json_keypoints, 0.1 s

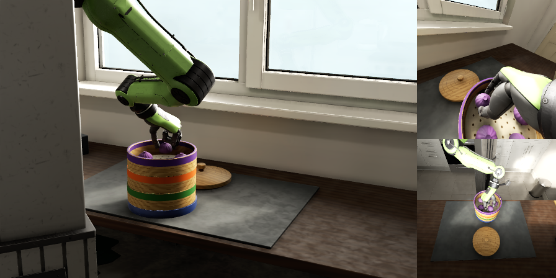R 301 -456 178, 37 -7 -93, -34 -94 -6, 20, tips 15 22 124, 15 70 125, 6 44 67, -10 41 59. Camera -1253 105 668, 88 -39 -28, -41 -91 1
{"arm": {"points": [257.3, -447.6, 289.1, 307.8, -437.5, 178.9, 294.5, -474.6, 176.5], "thumb": [15.4, 22.4, 123.9], "index": [15.4, 70.1, 125.4], "middle": [6.3, 43.7, 66.8], "ring": [-10.1, 41.3, 59.3]}}

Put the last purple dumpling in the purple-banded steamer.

{"arm": {"points": [257.1, -449.7, 275.0, 305.3, -444.3, 164.5, 297.1, -467.7, 162.6], "thumb": [15.0, 26.3, 123.5], "index": [15.1, 65.3, 124.8], "middle": [6.3, 43.7, 66.7]}}
